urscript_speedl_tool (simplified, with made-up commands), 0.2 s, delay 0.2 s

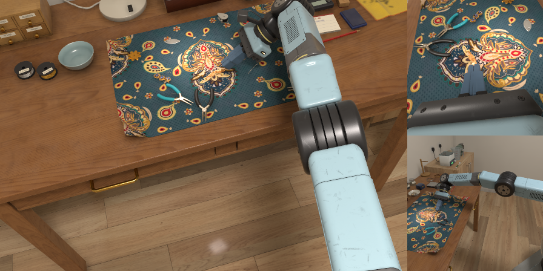R 1 845 806, -75 65 -13, -24 -9 97, 0. Camera 873, -7 83 56, 100 8 0

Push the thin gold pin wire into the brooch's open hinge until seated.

speedl(in_tool([0.020, 0.000, -0.006, 0.01, -0.39, -0.03]), a=5)
rq_move(251)
